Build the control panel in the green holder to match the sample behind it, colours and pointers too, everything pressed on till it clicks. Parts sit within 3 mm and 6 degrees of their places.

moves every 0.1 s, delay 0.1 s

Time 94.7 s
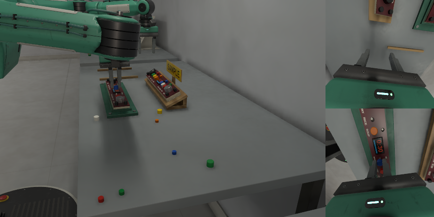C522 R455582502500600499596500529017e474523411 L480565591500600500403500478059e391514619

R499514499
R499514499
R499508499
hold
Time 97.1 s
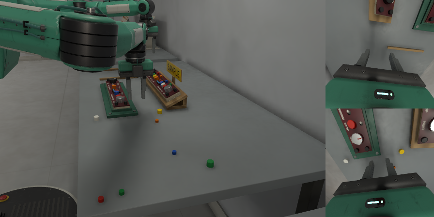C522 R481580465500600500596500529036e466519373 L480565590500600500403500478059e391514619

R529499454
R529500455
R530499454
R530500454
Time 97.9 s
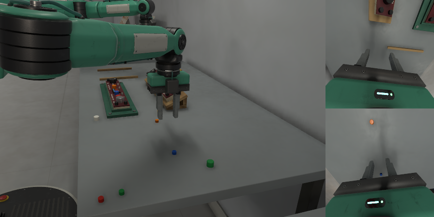C522 R507581426500600500596500529036e453517351 L480565590500600500403500478059e391513619

R530499454
R530499454
R529501455
R527507457
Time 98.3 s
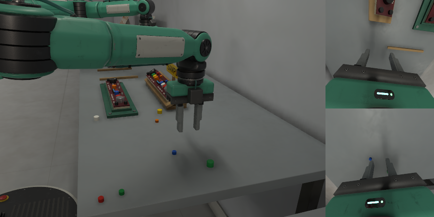C522 R521581407500600500596500529036e449515347 L480565590500600500403500478059e391514619

R524514462
R516519474
R508519488
R502512497
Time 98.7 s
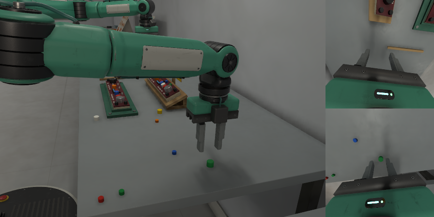C522 R531586391500600500596500529036e449517347 L480565590500600500403500478059e391514619

hold
hold
hold
R499499500
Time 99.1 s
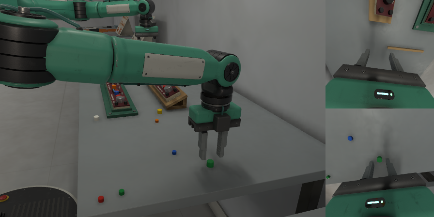C522 R532590390500600500596500529036e450519348 L480565590500600500403500478059e391514619

hold
hold
R499499501
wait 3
R498503501
R498508501501500500494
R498510500
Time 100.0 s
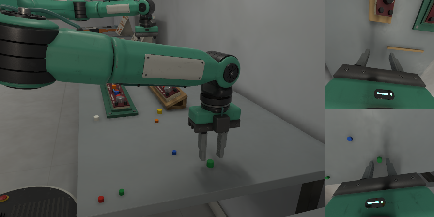C522 R532591390501600500596500529036e450519348 L480565590500600500403500478059e391514619

R499508500
R499504500
hold
hold
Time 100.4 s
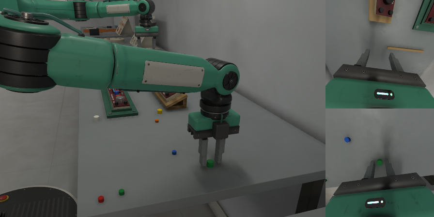C522 R532594390500600500596500529030e450520348 L480565590500600500403500478059e391514619

R499498500500500500496
R499499500
hold
R499500500500500500482
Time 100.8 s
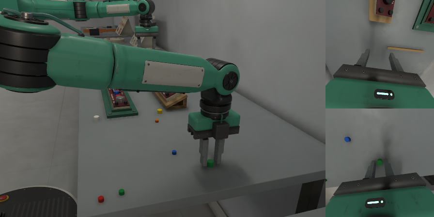C522 R532594390500600500596500529026e450520348 L480565590500600500403500478059e391514619

hold
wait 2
R499497501
R498487501
R497475504
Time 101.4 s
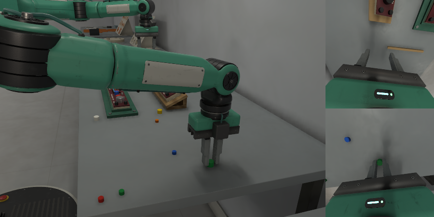C522 R532594390500600500596500529017e450520348 L480565590500600500403500478059e391514619

R491466514
R483466527e500487499
R477476539e504490503
R473488546
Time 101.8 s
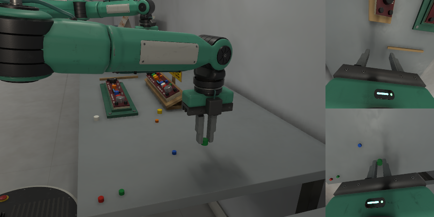C522 R527581398501600500596499529017e449516347 L480565590500600500403500478059e391513619

R471496549
R471498549500500500500
R471499548
R470499549
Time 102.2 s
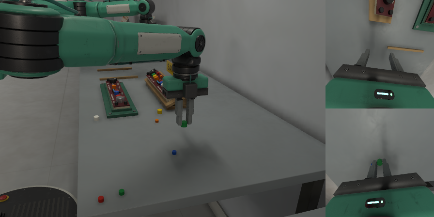C522 R515580418501600500596499529017e451515349 L480565590500600500403500478059e391514619

R470499549
R471499549e516501522
R471498549e517501525
R471498548e517502526
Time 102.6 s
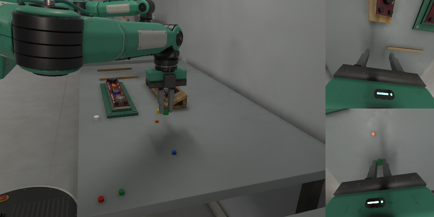C522 R503579439501600500596499529017e457516356 L480565590500600500403500478059e391514619

R470500548e518504530
R472499547e518504533
R471498549e518503536
R471498549
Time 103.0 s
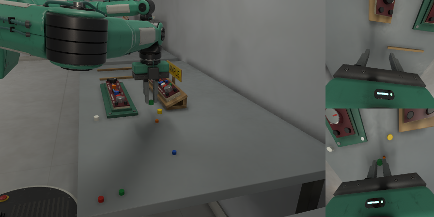C522 R491579459501600500596500529017e464517368 L480565590500600500403500478059e391514619

R471499548
R471499547
R471499548
R471498548
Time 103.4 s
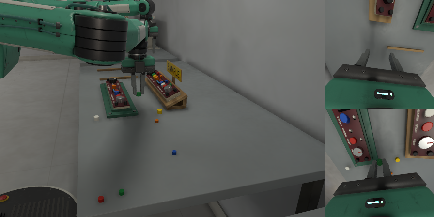C522 R478579480501600500596500529017e470519385 L480565590500600500403500478059e391513619

R471499548
R471499547
R471499547
R471498548e501502552
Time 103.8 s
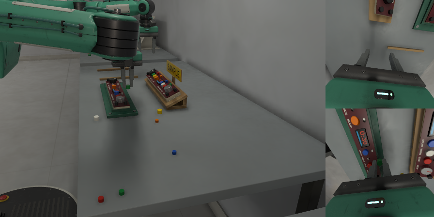C522 R466579501500600500596500529017e474521405 L480565591500600500403500478059e391513619

R471499548e499499551
R471499547e496501550
R472499545
R473498544
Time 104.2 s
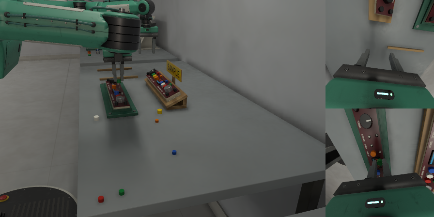C522 R454579521500600500596500529017e473521427 L480565591500600500403500478059e391514619

R479498534
R485498524
R492499512
hold
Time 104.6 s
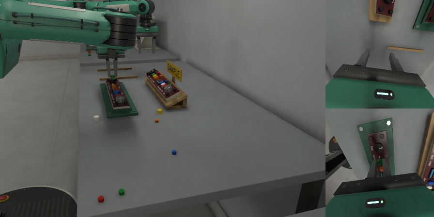C522 R446579535500600500596500529017e469521444 L480565591500600500403500478059e391513619

hold
hold
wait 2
R499499498
hold
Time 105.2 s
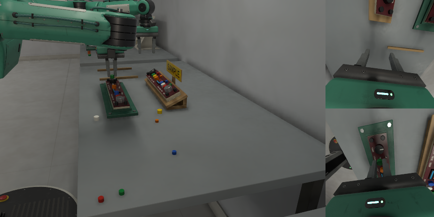C522 R445579535500600500596500529017e469521445 L480565591500600500403500478059e391513619

hold
hold
R501506498
R501512497
R501515497
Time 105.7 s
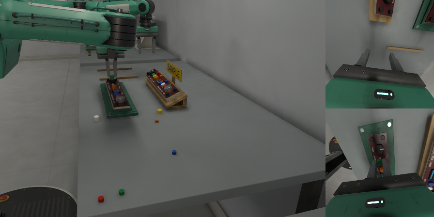C522 R445580535500600500596500529017e469522445 L480565591500600500403500478059e391513619

R500514498
R499514499
R499513500
R499512500
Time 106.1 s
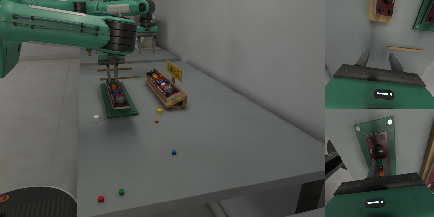C522 R446585534501600500596499529017e469525444 L480565590500600500403500478059e391513619

R499507500
hold
hold
R500503499
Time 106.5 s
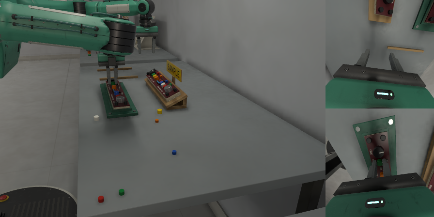C522 R446587534501600500596499529017e468526445 L480565590500600500403500478059e391514618

R500500499501500500514
R500499499501500500506
hold
R499499499500500500500
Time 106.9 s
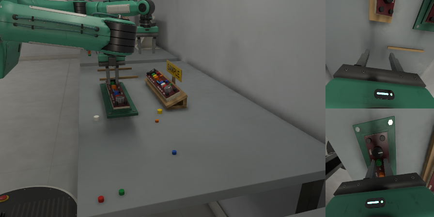C522 R446587534501600500596499529023e469526444 L480565591500600500403500478059e391514619

R499497499
R499486499
R499475497
R499480487
R499492474500500500513
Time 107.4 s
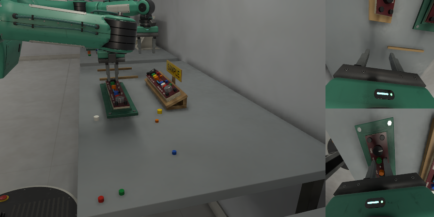C522 R446582534501600500596499529023e469523444 L480565591500600500403500478059e391513619

R499499459
R499500449
R498500445
R498500443
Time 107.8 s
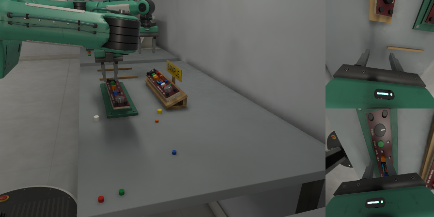C522 R446580519501600501596499529036e473522430 L480565590500600500403500478059e391513619

R498501443
R498501444
R498500444
R498500443
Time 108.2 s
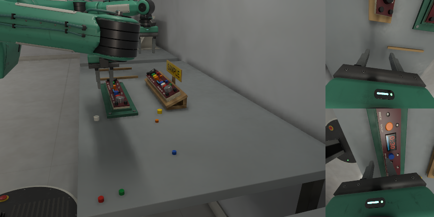C522 R446580495501600501596499529036e474522407 L480565591500600500403500478059e391514619

R499500444
R499502444
R498508447500501500500
R498515453
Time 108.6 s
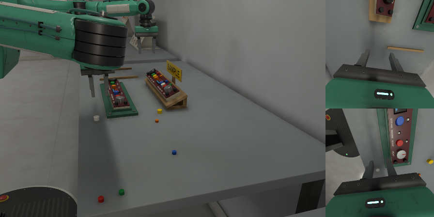C522 R446581472501600501596499529036e469521381 L480565590500600500403500478059e391514619

R499520467
R499520484e492504486
R499512495e498502497
hold
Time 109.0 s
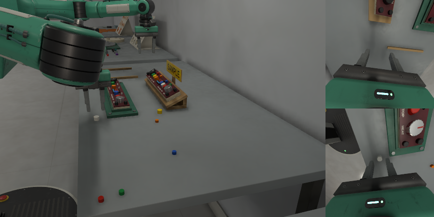C522 R445589457501600501596499528036e462524366 L480565590500600500403500478059e391514619

hold
hold
R499505501
R499510502500500500494
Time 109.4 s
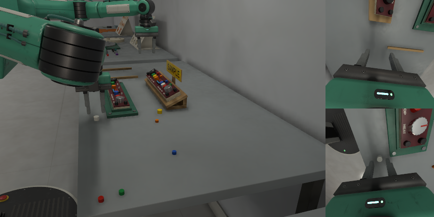C522 R445589457501600501596499528036e462524366 L480565590500600500403500478059e391514619

R499511501
R499509500
R499505500
hold
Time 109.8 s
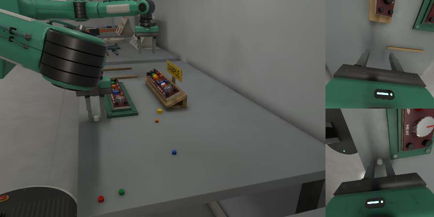C522 R445594458501600501596499528030e462526367 L480565590500600500403500478059e391514619

hold
R499500499500500500496
hold
R499500499500500500478
hold
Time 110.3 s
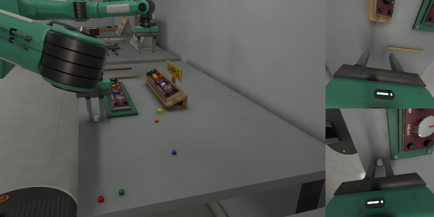C522 R445595458501600501596499528026e462527367 L480565590500600500403500478059e391514619

hold
hold
R499494500
R499485500
R501475505
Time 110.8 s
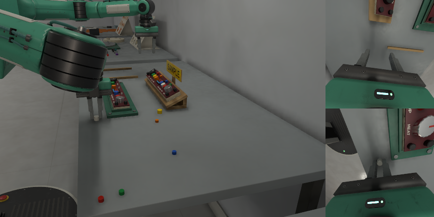C522 R445594458500600501596499528016e462526367 L480565590500600500403500478059e391514619

R504468514
R508469526
R511479536
R513489544e519493545
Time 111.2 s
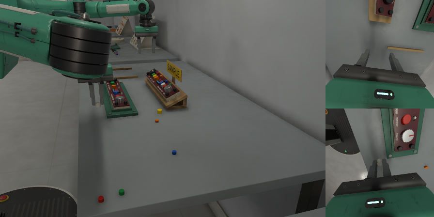C522 R447582463501600501596499528016e465521372 L480565590500600500403500478059e391514619

R514495546500500500500e516497548
R513498545500500500500
R512499543500500500500
R511500536
